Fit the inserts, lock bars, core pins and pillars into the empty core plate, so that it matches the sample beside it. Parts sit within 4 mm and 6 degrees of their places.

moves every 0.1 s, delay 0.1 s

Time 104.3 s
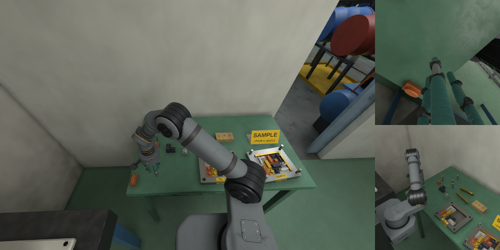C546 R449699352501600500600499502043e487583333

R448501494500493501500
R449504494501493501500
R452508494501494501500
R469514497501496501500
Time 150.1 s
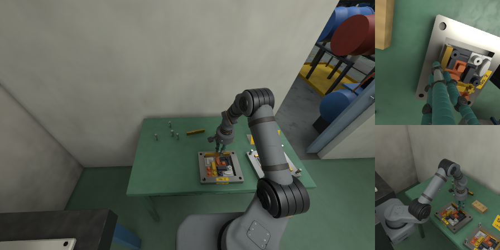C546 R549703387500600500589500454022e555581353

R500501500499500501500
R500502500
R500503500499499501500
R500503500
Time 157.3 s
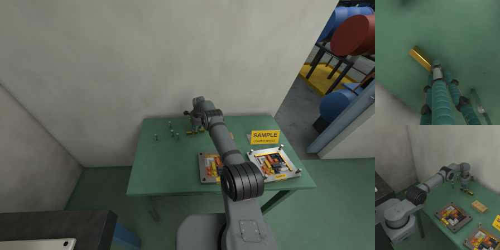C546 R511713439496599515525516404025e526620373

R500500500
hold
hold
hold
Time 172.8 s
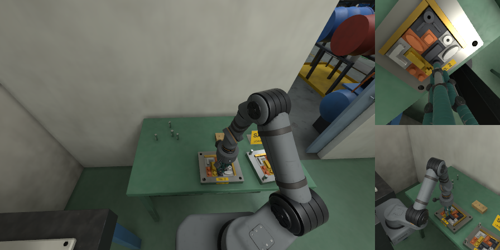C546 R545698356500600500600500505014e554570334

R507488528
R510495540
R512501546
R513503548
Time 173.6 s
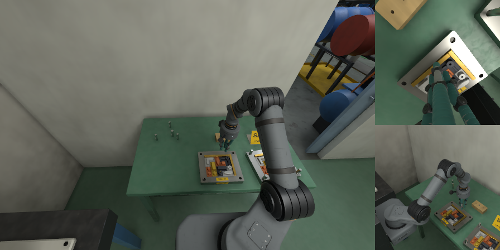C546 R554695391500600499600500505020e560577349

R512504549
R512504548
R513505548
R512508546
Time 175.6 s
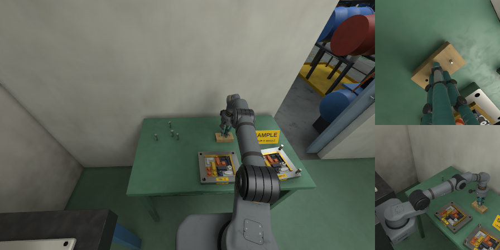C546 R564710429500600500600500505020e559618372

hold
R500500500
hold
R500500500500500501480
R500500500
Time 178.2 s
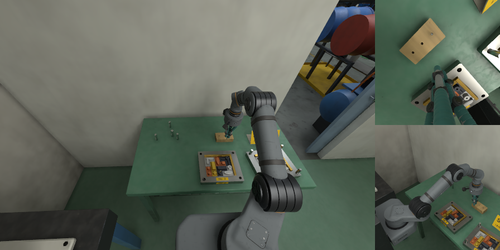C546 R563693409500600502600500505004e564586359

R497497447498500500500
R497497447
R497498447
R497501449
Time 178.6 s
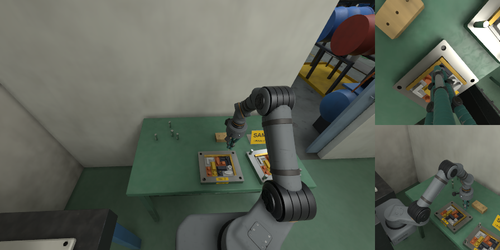C546 R562691386500600502600500505004e565573345

R498505454e502491478
R498512467
R499516481
R499515492
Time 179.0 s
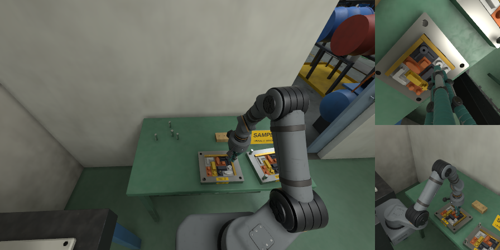C546 R561694367500600501600500505004e565569337

R500511498
R500505500
hold
hold
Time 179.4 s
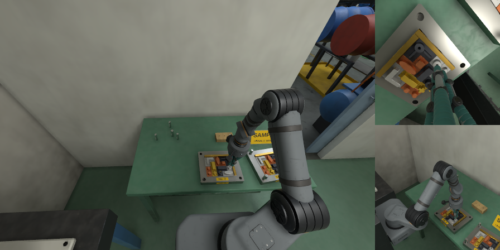C546 R561699364500600500600500505004e565572338

hold
hold
R500502500
R501504500
R501504501
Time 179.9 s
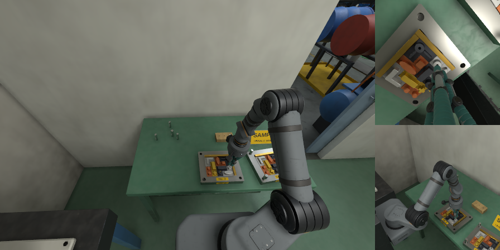C546 R561699364500600500600500505004e565572338

R500504501
R500504500
R500505500
R500505500
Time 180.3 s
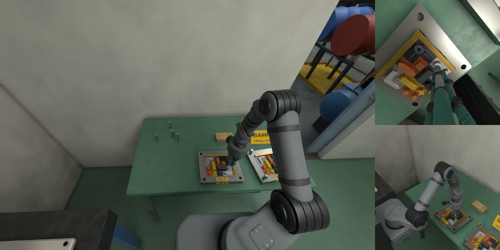C546 R561701365500600500600500505004e565573339

R500506500
R500506500
R500505500
hold
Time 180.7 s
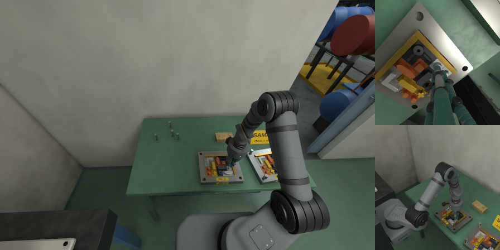C546 R561703365500600500600500505004e565575341

R500501500
hold
hold
R500500500500500500510
R500500500500500500508
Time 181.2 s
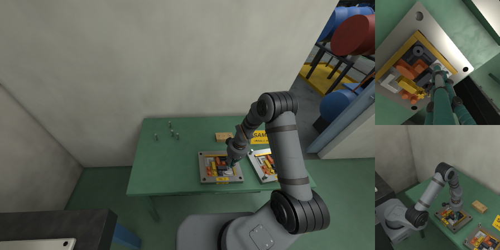C546 R561704365500600500600500505004e565576341

hold
hold
R500499500
R500496500
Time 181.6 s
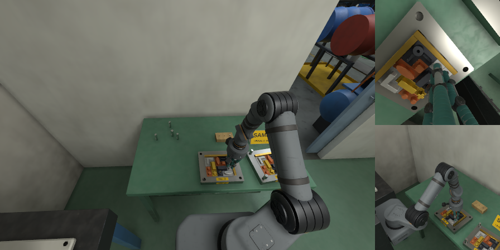C546 R561704365500600500600500505014e565576341

R500493499
R500490499
R500489500
hold
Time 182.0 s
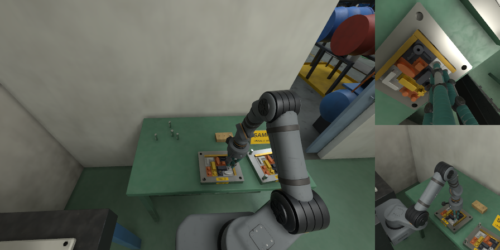C546 R561701364500600500600500505014e565574340

R500498500
hold
hold
R500494500500500500507
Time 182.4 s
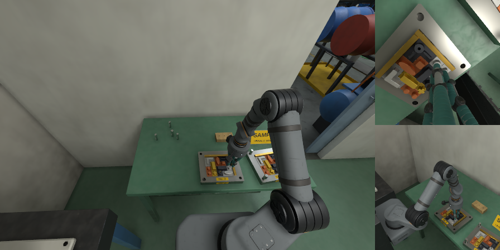C546 R561699364500600500600500505014e565572339

R501487503
R503485516
R506488530
R508496541500500500500
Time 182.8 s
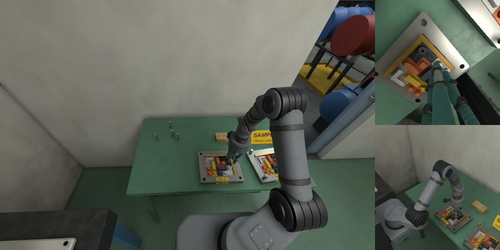C546 R562694370500600500600500505021e566570338

R509501548
R510503550
R510504550502500499500
R510505550
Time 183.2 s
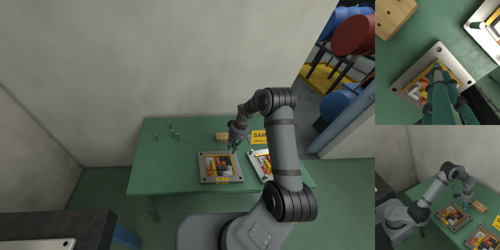C546 R566694390499600500600501505021e568576348

R510505550
R510505550
R510505550
R509508547502500499500
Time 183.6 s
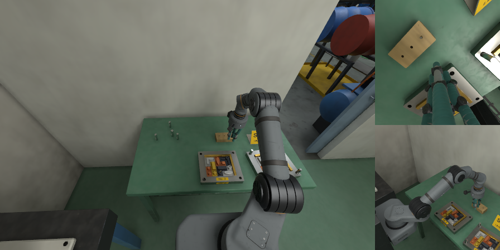C546 R570696412500600500600500505021e568589360

R508512543
R506516531
R504518518
R503514509
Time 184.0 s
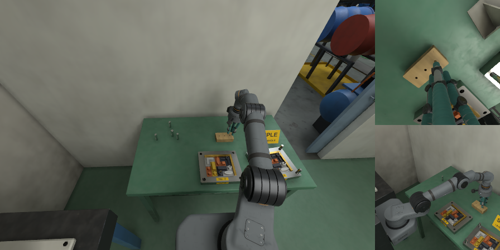C546 R573702427500600501600500505021e566609370

R501507504
hold
hold
R500500501501500500500
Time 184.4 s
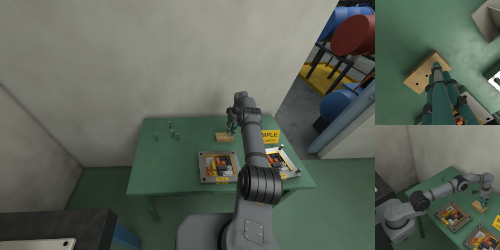C546 R573704429500600502600499505021e565615371

R500500500
hold
hold
R500506500
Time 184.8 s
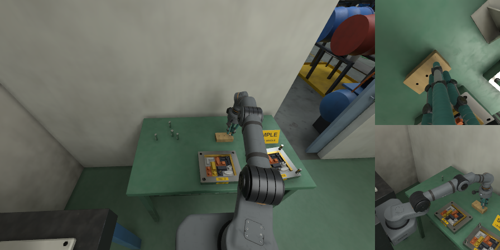C546 R573704429500600503600500505021e565614371

R500511500
R500512501
R500509501
R500506500
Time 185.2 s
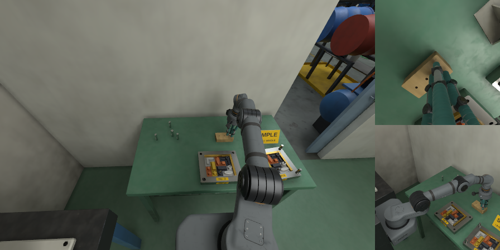C546 R573709429500600502600500505021e565617371

R500503500
hold
hold
R500500501500500500479
hold
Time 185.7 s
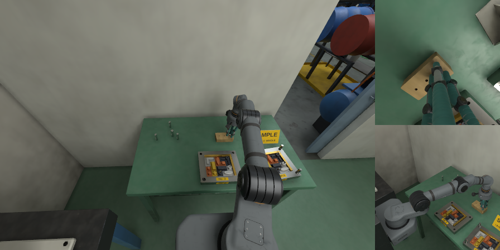C546 R573710429500600503600500505021e565618371

hold
hold
hold
hold
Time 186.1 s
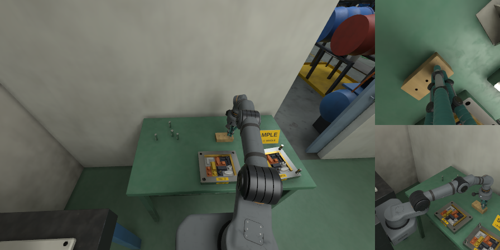C546 R573710429500600503600500505005e564619371

hold
hold
hold
hold
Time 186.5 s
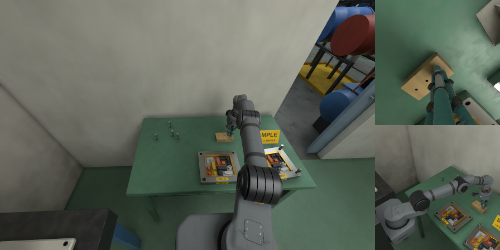C546 R573710429500600503600500505004e564619371

R500497500
R500493499
R500489499
R500486500
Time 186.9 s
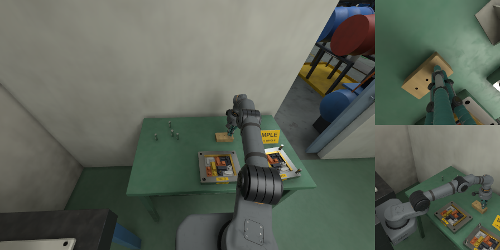C546 R573708429500600503600499505004e565617371

R500483500
R499482498
R498480492
R496479483e505464489
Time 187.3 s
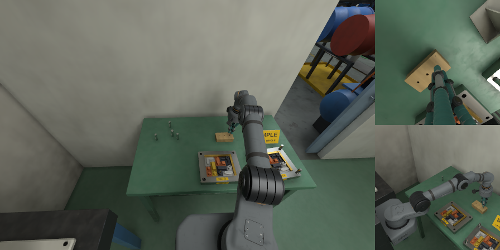C546 R573701429500600503600499505004e565611371

R492481469e507457480
R488486457499500501500e505455473
R487491451498500501500e501458473
R486494450e499465474
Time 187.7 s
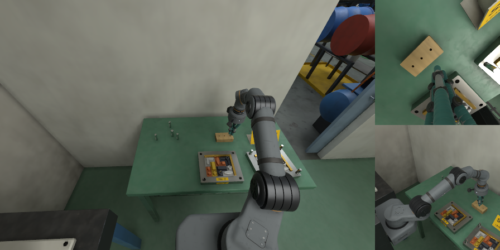C546 R570694417501600504600499505004e567592362

R485496451e498472474
R486497451
R488501452498500501500
R488505456
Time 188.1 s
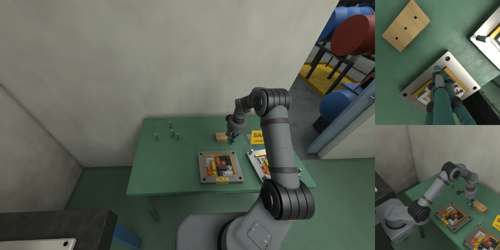C546 R564691395501600503600499505004e566578349

R491511469
R495516483498500500500
R498515493
R499510499
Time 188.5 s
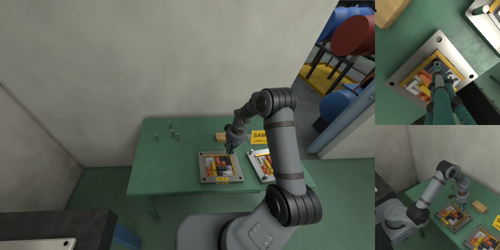C546 R560696381500600501600500505004e565575345

R500505500
hold
hold
R500501500
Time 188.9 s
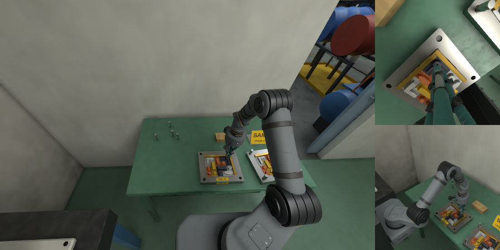C546 R560699380500600501600500505004e564577346

R500503500
R500505500
R500505501
R500504501
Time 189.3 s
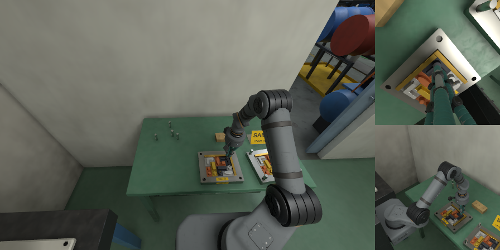C546 R560700380500600500600500505004e564577346

R500504500
R500505500
R500505500
R500505500
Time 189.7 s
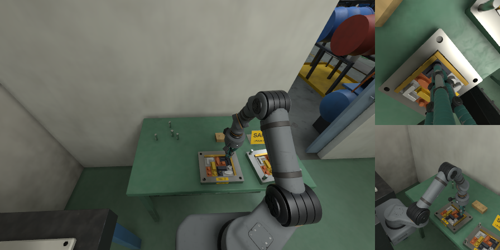C546 R560702381500600501600500505004e564579347

R500506500
R500505500
hold
hold
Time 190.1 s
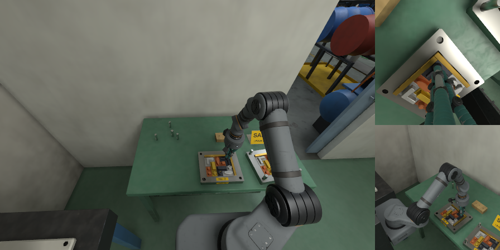C546 R560704380500600501600500505004e564581348

R500500500500500500510
R500500500500500500508
hold
hold
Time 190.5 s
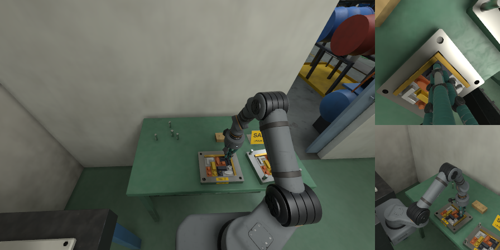C546 R560704380500600501600500505014e564581348

hold
R500497500
R500493500
R500490500
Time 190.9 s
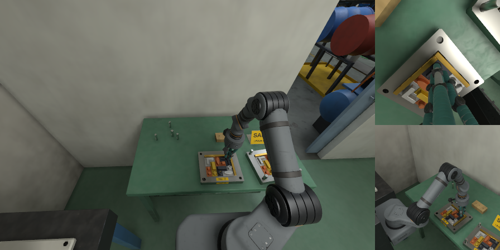C546 R560703380500600501600500505014e564580348

R500489500
R500493500
hold
hold
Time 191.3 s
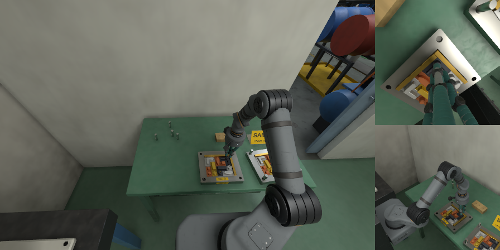C546 R560700381500600501600500505014e564577346

R497494501500499500519
R493487504500498500500
R481485511500495500500
R469487518501491500500
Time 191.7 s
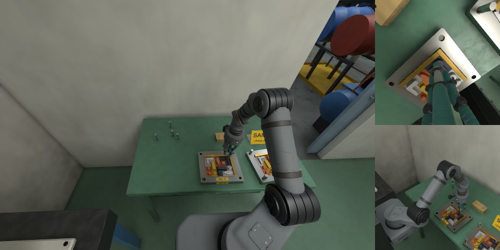C546 R558696382500600501600500508023e563576346

R460493523501489500500
R457497525501488500500
R456499526501488500500
R456499526501488501500
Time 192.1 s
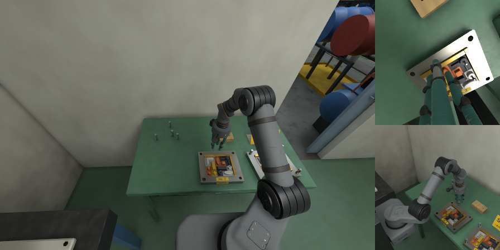C546 R540693392500600502597500525033e553576349

R455500525502487501500
R455500526502487500500
R455500526502488500500
R455500526502488500500
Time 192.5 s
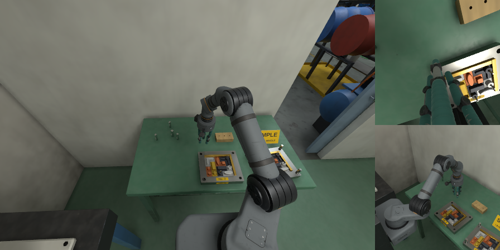C546 R520693403499600503590500543033e539582356

R456500526502488500500
R455500526503487500500
R455500526503487500500
R455501526502488500500
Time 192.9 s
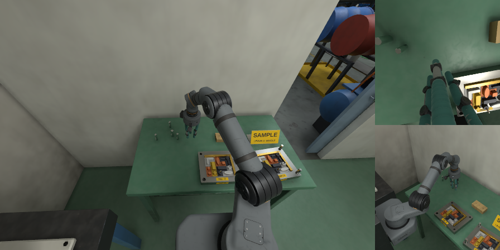C546 R500693414498600505580498560033e525590362

R457504525502488500500
R461508524503489500500
R472513518503492500500
R484517510502496500500
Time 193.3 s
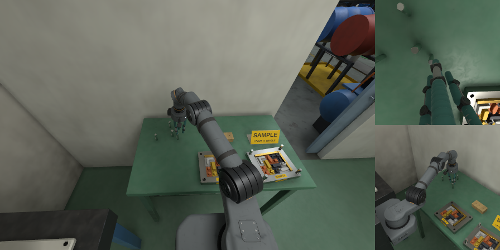C546 R482695424497600507569497573033e510604367

R494512505
R499505503
hold
R500501501
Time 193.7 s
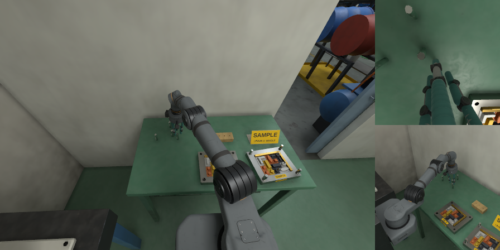C546 R479700426497600508567496574033e505612368

hold
hold
R500509501
R500519501
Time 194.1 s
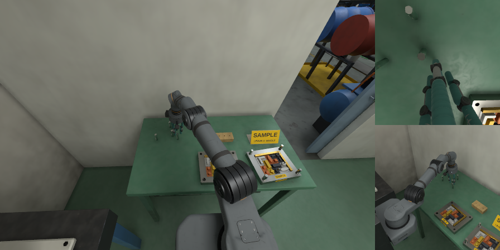C546 R479700426497600508567496574033e505612368

R499521500
R499516501
R500509501
R500504500
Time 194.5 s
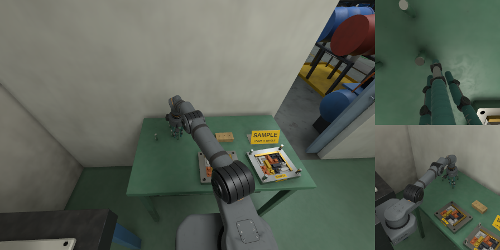C546 R479708426497600508567496574033e504619368

hold
hold
hold
R500500500500499500473
hold
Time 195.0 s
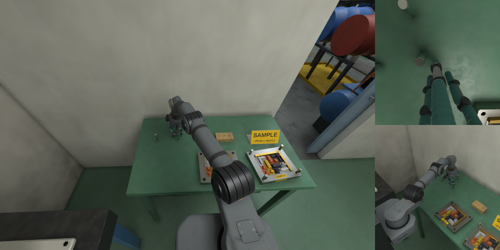C546 R479709426497600508567496574033e504620368

hold
hold
hold
hold
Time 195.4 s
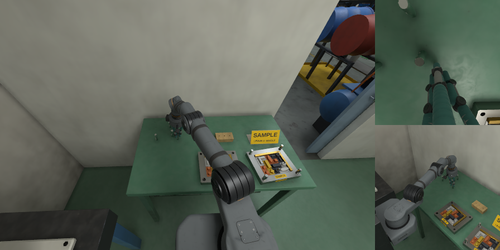C546 R479709426497600508566496575017e504620368

hold
hold
hold
hold
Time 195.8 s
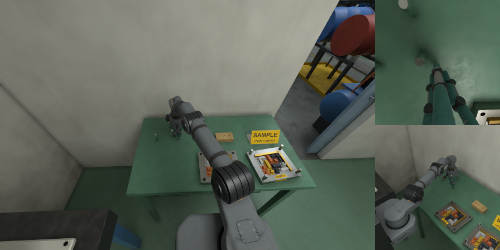C546 R479709426497600508566496575015e504620368

R500495500
R500489500
R502479499
R507472495500498500500
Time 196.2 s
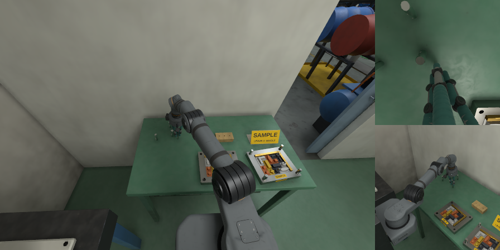C546 R479706426497600508566496575015e505618368

R519475485499493500500e524462494
R531482474499489500500e535461489
R539487468499487500500e539460483
R541490465498486500500e537463482
